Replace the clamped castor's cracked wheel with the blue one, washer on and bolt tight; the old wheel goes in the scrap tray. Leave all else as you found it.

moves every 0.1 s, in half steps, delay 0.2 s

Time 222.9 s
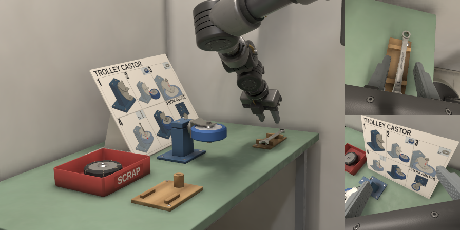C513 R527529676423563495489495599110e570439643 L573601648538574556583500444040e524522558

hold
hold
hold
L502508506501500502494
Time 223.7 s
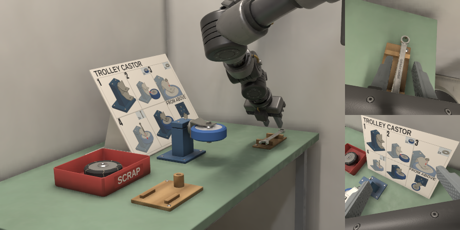C513 R527529676423563495489495599110e570439643 L576605651539571559584500445034e528526558

L507542512
L502532506
L503520503
hold
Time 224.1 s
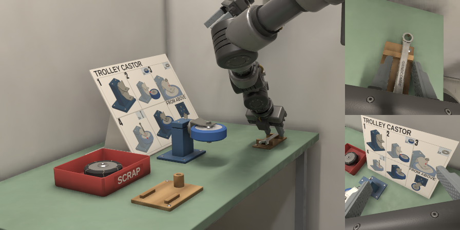C513 R527529676423563495489495599110e570439643 L577614654539571559584500445034e534531561

L500502500
hold
L499500498500500500466
hold
L500500500
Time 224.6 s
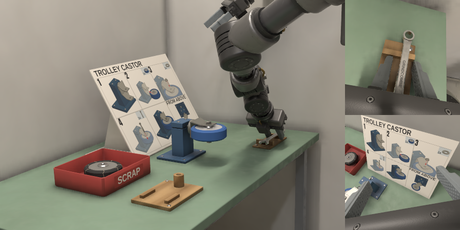C513 R527529676423563495489495599110e570439643 L578615655538571559584500445034e536533562

hold
hold
hold
hold
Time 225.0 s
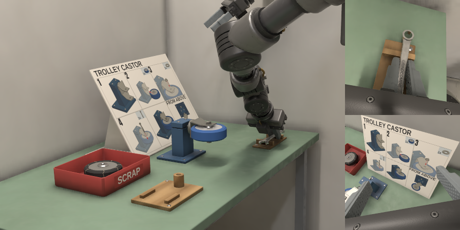C513 R527529676423563495489495599110e570439643 L578615655539571559584500445012e536533562

hold
L500486500
L499470498
L490448497500498500500
L476436494500496500500
L451434491500490500500
L428438486498484501500
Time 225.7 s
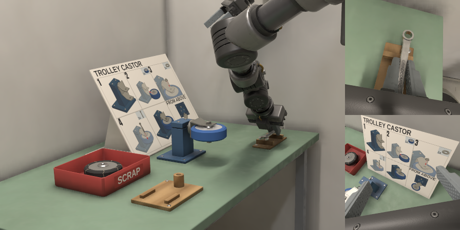C513 R527529676423563495489495599110e570439643 L577611654538571559584500446012e533530561

L406444481498480501500
L394448477498478501500
L387450476500476500500
L388454473500474500500
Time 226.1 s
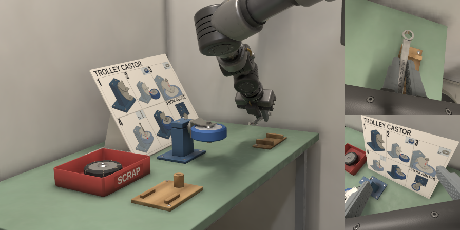C513 R527529676423563495489495599110e570439643 L565599652532572562589500454012e523522556

L394460471500476500500
L406470468500478500500
L419484463502482499500
L427494458502484499500
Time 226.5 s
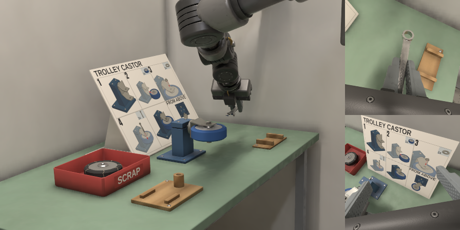C513 R527529676423563495489495599110e570439643 L546591648523572566594500467012e513516545

L439504453502486499500
L448508456502488499500
L463510465502490499500
L476508477e491498478
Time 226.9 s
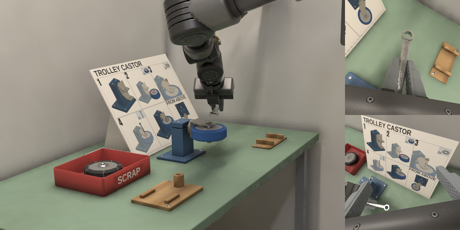C513 R527529676423563495489495599110e570439643 L529588640514571569598500480012e507514535

L489504489500496500500
hold
hold
hold
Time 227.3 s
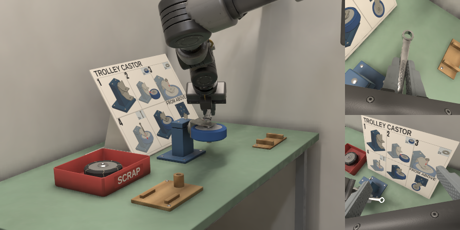C513 R527529676423563495489495599110e570439643 L524590634511571570599500484012e505515529

hold
L500498496
L501498491
L502500482501500502500
